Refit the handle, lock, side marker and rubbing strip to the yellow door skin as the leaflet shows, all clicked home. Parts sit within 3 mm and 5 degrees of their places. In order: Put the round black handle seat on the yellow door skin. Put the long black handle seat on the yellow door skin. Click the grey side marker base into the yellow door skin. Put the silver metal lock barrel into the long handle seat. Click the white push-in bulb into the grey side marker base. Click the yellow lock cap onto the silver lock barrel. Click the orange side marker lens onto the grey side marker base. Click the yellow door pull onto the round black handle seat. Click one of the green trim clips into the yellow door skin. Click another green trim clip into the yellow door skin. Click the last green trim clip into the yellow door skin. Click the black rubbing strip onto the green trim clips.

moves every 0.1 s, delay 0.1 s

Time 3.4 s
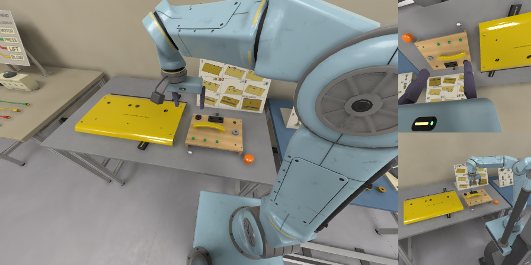C552 R483575339500600500401500515072e540519281 E508552

hold
B500500503
B500501511
B500502521
B500503532
B500504543
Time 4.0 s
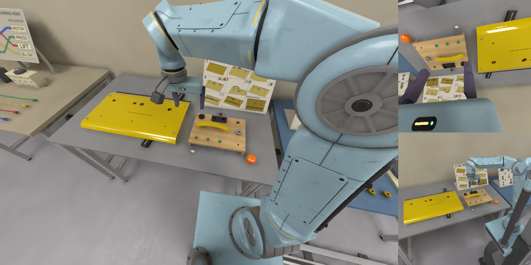C552 R483575339500600500401500515072e540519281 E508552

B501505552
B501505559
B501506565
B501507572
B502507576
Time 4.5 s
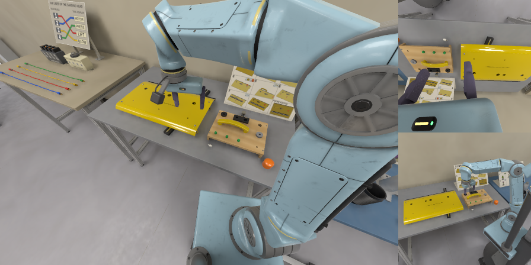C552 R483575339500600500401500514072e541519281 E508552

B503507580
B502505579
B500502579
B499500578
B500499574
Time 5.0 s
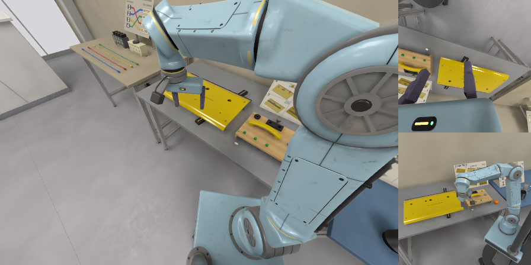C552 R483575339500600500401500515072e541519281 E508552

B501500569
B500500563
B500500557
B500500548
B500500539
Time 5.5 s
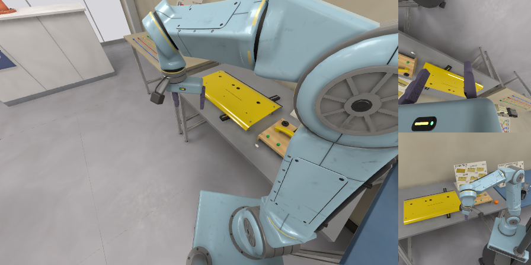C552 R483575339500600500401500515072e540519281 E508552

B500500528
B500500518
hold
hold
hold
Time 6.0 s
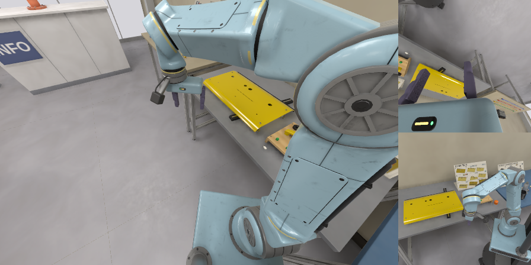C552 R483575339500600500401500515072e540519281 E508552

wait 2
E492499
E468496
E434491
E403487
E386485
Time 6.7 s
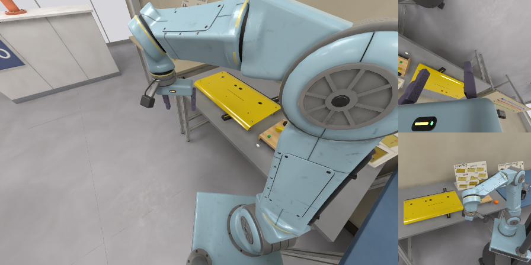C551 R471575336500600500400500504072e534520285 E502551

E388485
E410488
E445493
hold
hold
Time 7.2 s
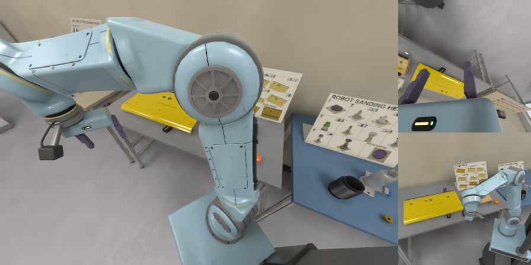C547 R423577307500600500412500453072e504521294 E472547

hold
hold
hold
hold
R509500508498506499478
R517500517495513498500
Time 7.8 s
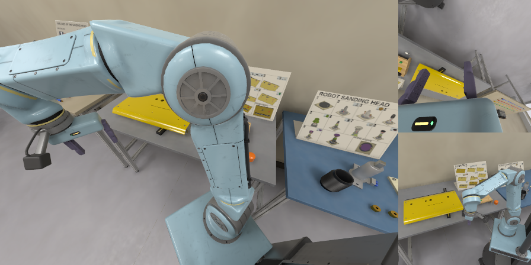C547 R421577305500600499413500451072e502521295 E470547

R523502523494516497500
R523506523493517497500
R523508523493518498500
R523508523493518498500
R523508523493517498500
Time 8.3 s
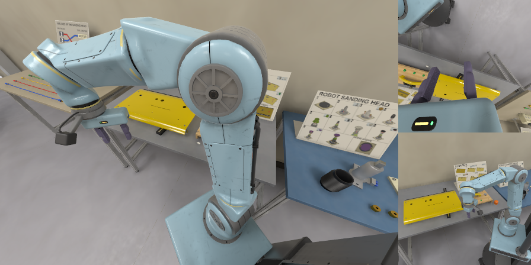C547 R433579317502599487402500480050e507520294 E470547

R523509524493517499500
R522510523493517500500
R522510523492517500500
R523510524492518500500
R523510524493518501500
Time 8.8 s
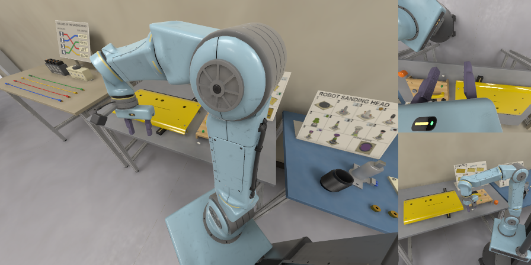C547 R445584330497596473401500513050e511519295 E470547

R522510523493518502500
R521510524493517502500
R522510525493517502500
R522510524494517503500
R521511524494518503500
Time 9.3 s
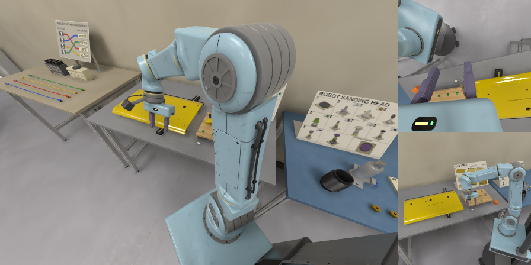C547 R457589342482592464410500545050e514519298 E470547

R521511525494518504500
R521510525494517504500
R521510524495517505500
R521511525495518505500
R522511526495518505500
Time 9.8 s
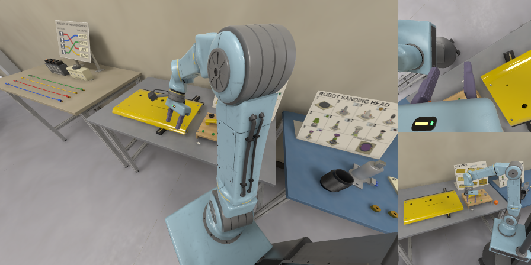C547 R469595356463585463430500571050e517520304 E470547

R521510526496517506500
R521511526496517506500
R521511526496518506500
R521511526497518506500
R521511526498517507500
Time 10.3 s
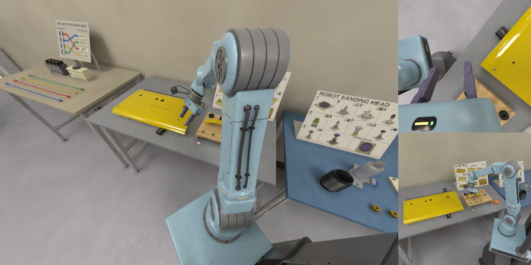C547 R480601370443577473457501590050e520522312 E470547

R521511526498517507500
R521511527498518507500
R521511527498518507500
R521511527499517507500
R522512527500518508500
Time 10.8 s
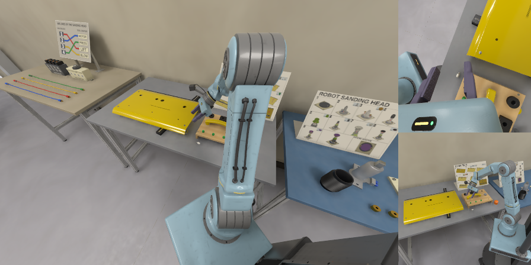C547 R492607384427568491488501599050e524526320 E470547

R522512527501518508500
R522511528500517507500e514508516
R526514531500514505500
R530516534501510504500
R531519536
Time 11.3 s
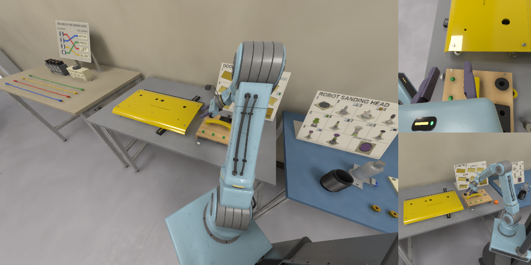C547 R505615400420559514518501598050e531531330 E470547

R532521537
R532522536
R528520532
R521518526500501500500
R513515519
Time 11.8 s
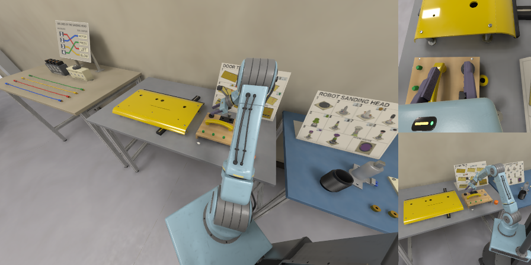C547 R521626419420558516520500598050e540544348 E470547

R505508509
hold
R500500500
hold
R499502500
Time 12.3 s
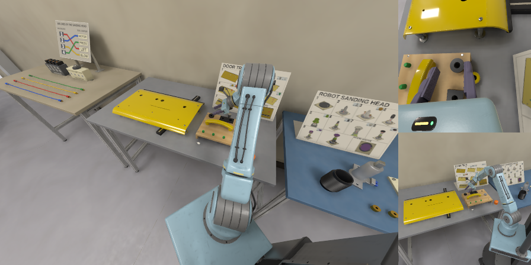C547 R524629422420558517520500598050e543549352 E470547

R495510500501500500500
R491518500
R489521501
R490518501
R494511499
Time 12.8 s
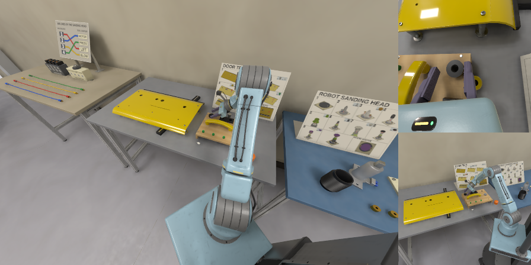C547 R520636422420558517520500598050e542552355 E470547

R498503497
hold
hold
R500500500500500500474
hold
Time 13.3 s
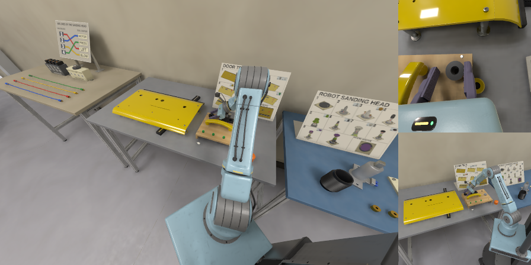C547 R519638422420558517520499598050e541553356 E470547

hold
hold
hold
hold
hold
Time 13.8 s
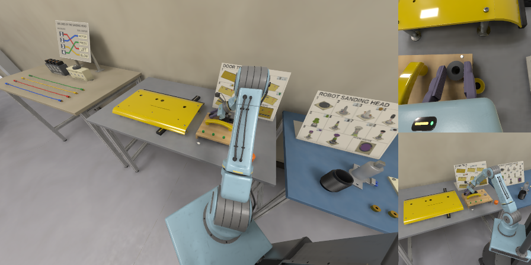C547 R519638422420558517520499598034e541553356 E470547

hold
R500493500
R498486501
R488479504
R475476508
R462478513500502500500
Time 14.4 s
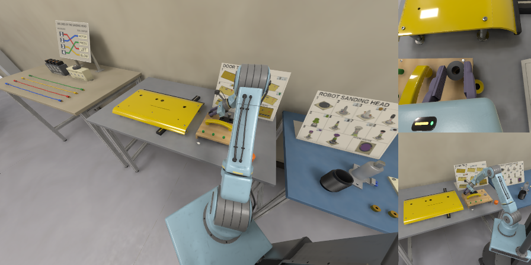C547 R517632422420558517521499598034e539550354 E470547

R455483517500505500500
R451488519500509500500
R450489519500511500500
R449491519501512500500
R449493520501512500500
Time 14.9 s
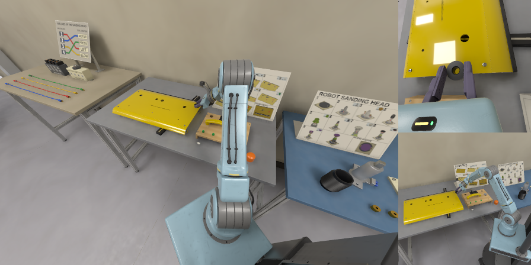C547 R493623431423558525531500595034e525546352 E470547

R450494519500513500500
R450495519500513501500
R450496519500513500500
R450497520500513500500
R449497520501513500500
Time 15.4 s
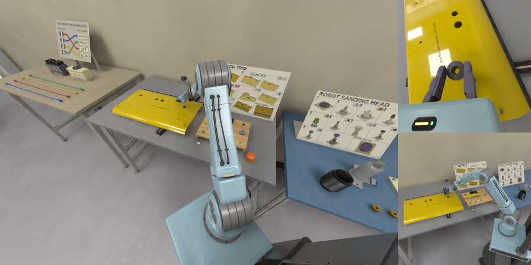C547 R466620442430558542552500586034e507547351 E470547

R451499520501512500500
R451500520500512500500
R450501520500513500500
R450502520501513500500
R451503520501513500500
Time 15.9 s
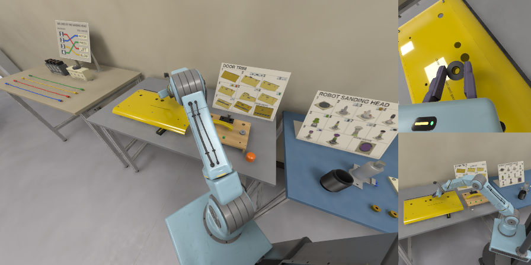C547 R439620452441558557570500572034e487556351 E470547

R454504519500512500500
R456505518500511500500
R461507517501510500500
R466509515501509500500
R469510513501508500500
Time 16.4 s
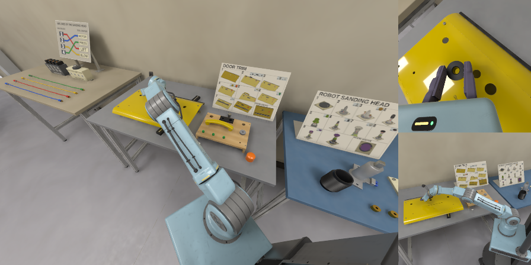C547 R415622462454558568583500556034e464577351 E470547

R475514510501506500500
R484516507501504500500
R493511504
hold
R500500500
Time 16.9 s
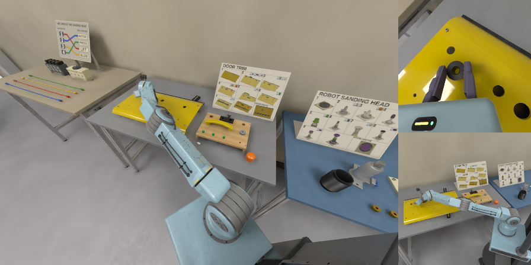C547 R403628466461557572588499548034e459598356 E470547

hold
R500501500
R499505500499500499500
R498510500
R499511500
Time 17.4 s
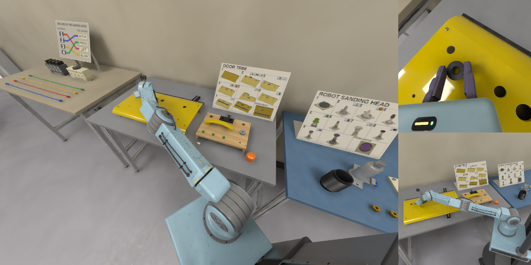C547 R403630466462558572588499548034e459598356 E470547

R500507500
hold
R500501500
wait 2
R500501500500500499510
hold
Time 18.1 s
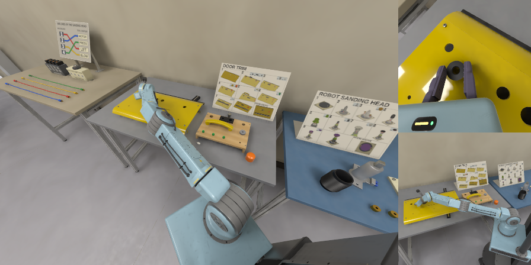C547 R403632466462558572588499548034e458600356 E470547

R500501500500500500500
hold
R501499500
R502500501
R503496500
